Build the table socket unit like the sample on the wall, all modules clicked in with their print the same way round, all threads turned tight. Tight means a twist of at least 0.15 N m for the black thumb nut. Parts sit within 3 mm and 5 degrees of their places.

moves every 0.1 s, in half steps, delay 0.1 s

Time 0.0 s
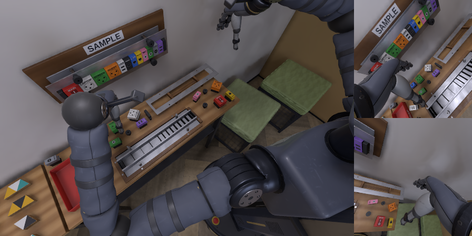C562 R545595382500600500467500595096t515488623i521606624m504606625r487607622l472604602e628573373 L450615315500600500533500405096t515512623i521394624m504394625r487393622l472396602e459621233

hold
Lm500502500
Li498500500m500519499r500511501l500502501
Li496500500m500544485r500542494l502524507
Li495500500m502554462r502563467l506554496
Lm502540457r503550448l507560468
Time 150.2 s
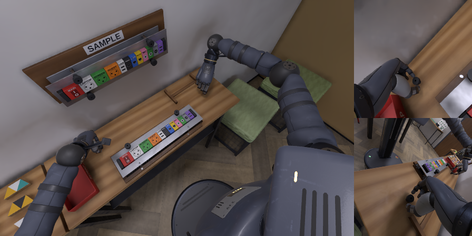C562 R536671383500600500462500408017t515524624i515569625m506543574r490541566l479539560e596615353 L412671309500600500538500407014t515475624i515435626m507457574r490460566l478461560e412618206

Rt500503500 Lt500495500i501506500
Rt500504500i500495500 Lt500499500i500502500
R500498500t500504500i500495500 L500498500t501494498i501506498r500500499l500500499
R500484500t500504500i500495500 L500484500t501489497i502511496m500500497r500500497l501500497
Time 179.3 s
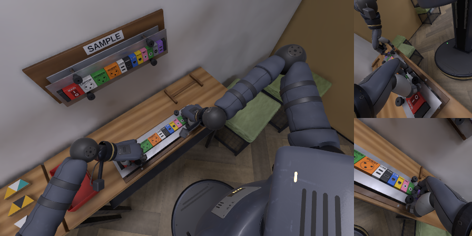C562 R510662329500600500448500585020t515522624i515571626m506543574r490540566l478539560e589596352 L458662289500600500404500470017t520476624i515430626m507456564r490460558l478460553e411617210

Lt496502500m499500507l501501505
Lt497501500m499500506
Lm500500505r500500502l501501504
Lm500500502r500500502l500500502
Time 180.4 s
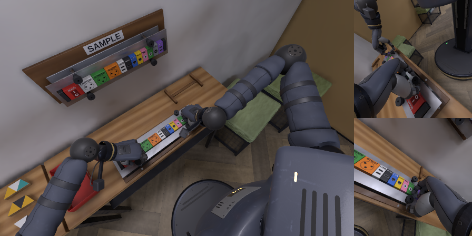C562 R510661329500600500448500585024t515520624i515575626m506544574r490540566l478539560e589596352 L458662289500600500405500470025t515481624i515426626m506456574r490460566l479461560e411617210

R500496500 L500496500
R502486499500498500500 L500484500
R504472500500496500500 L497470497500496500500
R516458507500488500500 L489458489501482502500
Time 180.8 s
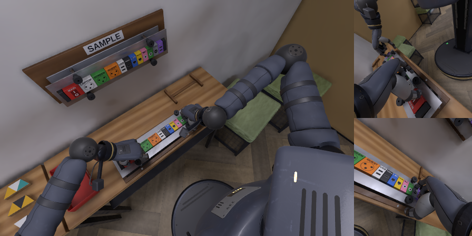C562 R510659329500600500447500585036t515512624i515582626m506544574r490540566l478539560e591595352 L458659289500600500405500470036t515488624i515418626m506456574r490460566l479461560e411616210

R530450516500478500500 L480452476500466500500
R554450529499458498500 L467456464500448500500
R573454538499442498500 L457462455500434500500
R581458544500436500500e667522449 L453468450500426500500
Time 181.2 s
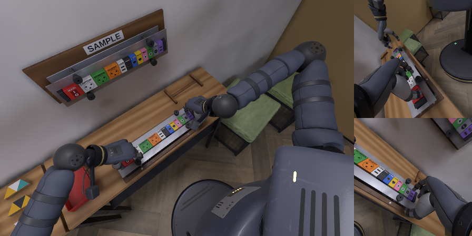C562 R518650334501600500429501571036t515512624i515582626m506544574r490540566l478539560e615594348 L452650284500600500417500444036t515489624i515418626m506456574r490460566l479461560e413613194

R579458543501436502500 L450468448500422500500
R566464539501444502500 L450468448500424500500
R553472531500454500500 L452470452500428500500
R538480522500468500500 L459474460500438500500
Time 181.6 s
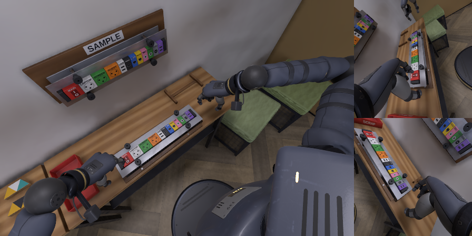C562 R534641342499600500406499535036t515512624i515582626m506544574r490540566l478539560e638600337 L442643273500600501460501408036t515489624i515418626m506456574r490460566l479461560e421610172

R525486514502478499500 L466480468498450501500
R514494508501488497500 L476486477497464499500
R503500503499496498500 L485492484499476498500
L491496493500488500500
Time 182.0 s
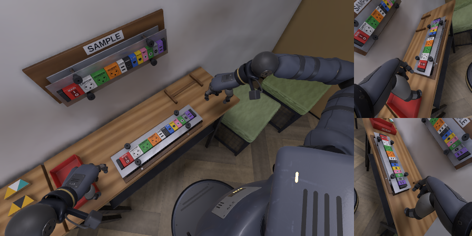C562 R538639345500600500402500522036t515512624i515582626m506544574r490540566l478539560e641601335 L436639266500600500493500400036t515489624i515418626m506456574r490460566l479461560e426610165

hold
hold
hold
hold
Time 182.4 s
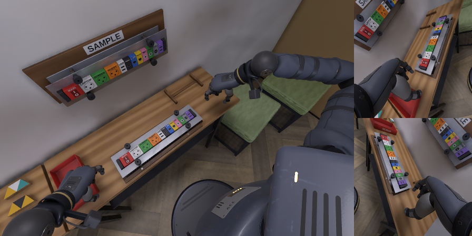C562 R538639345500600500402500522036t515512624i515582626m506544574r490540566l478539560e641601335 L435639266500600500496500400036t515489624i515418626m506456574r490460566l479461560e426610165

hold
hold
hold
hold
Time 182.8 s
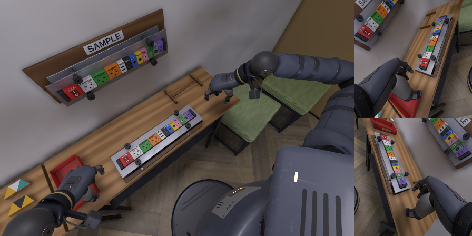C562 R538639345500600500402500522036t515512624i515582626m506544574r490540566l478539560e641601335 L435639266500600500496500400036t515489624i515418626m506456574r490460566l479461560e426610165

hold
hold
hold
hold
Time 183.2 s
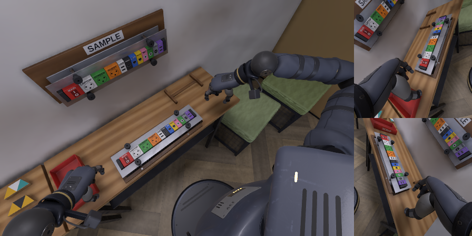C562 R538639345500600500402500522036t515512624i515582626m506544574r490540566l478539560e641601335 L435639266500600500496500400036t515489624i515418626m506456574r490460566l479461560e426610165

done
